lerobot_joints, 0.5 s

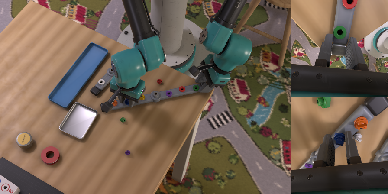R joints -15 63 70 -24 54 -132, 764 -75 37, 0 0 -100, -30 -96 0, 22. L joints -4 48 98 3 25 -68, 667 159 22, 15 -37 -92, -93 -37 0, 27. Camera 1473 47 1301, -50 -5 -87, -13 99 2
{"right_j1.pos": -14.9, "right_j2.pos": 63.3, "right_j3.pos": 70.2, "right_j4.pos": -23.9, "right_j5.pos": 54.3, "right_j6.pos": -132.4, "right_grip.pos": 23, "left_j1.pos": -4.4, "left_j2.pos": 48.4, "left_j3.pos": 97.6, "left_j4.pos": 3.2, "left_j5.pos": 25.0, "left_j6.pos": -68.2, "left_grip.pos": 29}

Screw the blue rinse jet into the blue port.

{"right_j1.pos": -14.9, "right_j2.pos": 63.4, "right_j3.pos": 70.1, "right_j4.pos": -23.9, "right_j5.pos": 54.5, "right_j6.pos": -168.4, "right_grip.pos": 23, "left_j1.pos": -4.3, "left_j2.pos": 48.4, "left_j3.pos": 97.6, "left_j4.pos": 3.5, "left_j5.pos": 25.0, "left_j6.pos": -68.6, "left_grip.pos": 0}
